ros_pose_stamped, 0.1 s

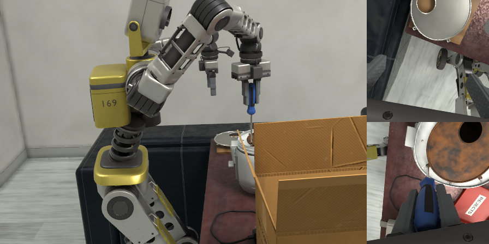R 364 -66 323, -2 -2 -100, 95 31 -3, 24. L 287 391 241, 0 0 -100, 0 -100 0, 110. Base. Camera 97 -1621 817, 3 94 -33, 100 -6 -7
right_pose: {position: {x: 0.3643, y: -0.0664, z: 0.3232}, orientation: {x: -0.586, y: -0.810, z: 0.016, w: 0.002}}
right_gripper: {position: 0.0239}
left_pose: {position: {x: 0.2869, y: 0.3907, z: 0.2408}, orientation: {x: 1.000, y: 0.000, z: 0.001, w: 0.000}}
left_gripper: {position: 0.1100}
base: {forward: 0.0000, left: 0.0000, turn_left: 0.000}

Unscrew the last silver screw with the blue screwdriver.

right_pose: {position: {x: 0.3586, y: -0.0709, z: 0.3182}, orientation: {x: -0.537, y: -0.843, z: -0.006, w: -0.003}}
right_gripper: {position: 0.0000}
left_pose: {position: {x: 0.2874, y: 0.3906, z: 0.2409}, orientation: {x: 1.000, y: 0.001, z: 0.000, w: 0.000}}
